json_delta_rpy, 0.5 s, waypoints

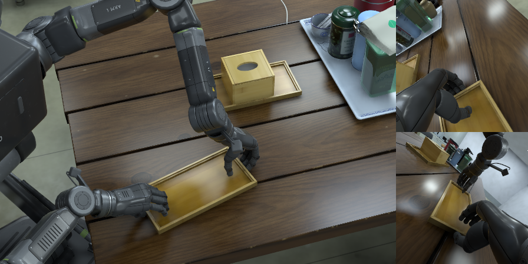R 417 81 770, 19 28 -94, 53 77 34, 31, tips 18 31 122, 21 76 125, 4 77 125, -12 77 122, -28 79 109. L 550 304 770, -2 -18 -98, -47 -86 17, 37, tips 15 -19 124, 21 -70 124, 4 -71 124, -12 -74 121, -27 -78 109. Camera 1062 -646 2077, -38 57 -73, 86 51 -5

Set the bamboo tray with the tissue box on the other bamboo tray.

{"right": {"position": {"x": -7.2, "y": -12.5, "z": 11.2}, "rotation": {"roll": 0.2, "pitch": -0.1, "yaw": 0.4}, "grip": 0.46, "thumb": {"thumb_x": -2.2, "thumb_y": -13.8, "thumb_z": 2.3}, "index": {"index_x": 0.0, "index_y": 0.3, "index_z": 0.0}, "middle": {"middle_x": 0.0, "middle_y": 0.3, "middle_z": 0.0}, "ring": {"ring_x": 0.0, "ring_y": 0.3, "ring_z": 0.0}, "little": {"little_x": 0.1, "little_y": 0.3, "little_z": 0.0}}, "left": {"position": {"x": 1.8, "y": 8.4, "z": 14.4}, "rotation": {"roll": 0.2, "pitch": 0.4, "yaw": -0.5}, "grip": 0.43, "thumb": {"thumb_x": 0.1, "thumb_y": 0.4, "thumb_z": 0.0}, "index": {"index_x": 0.0, "index_y": -4.9, "index_z": 1.2}, "middle": {"middle_x": 0.0, "middle_y": -4.6, "middle_z": 1.2}, "ring": {"ring_x": 0.0, "ring_y": -0.9, "ring_z": 0.5}, "little": {"little_x": 0.1, "little_y": -0.3, "little_z": 0.0}}}
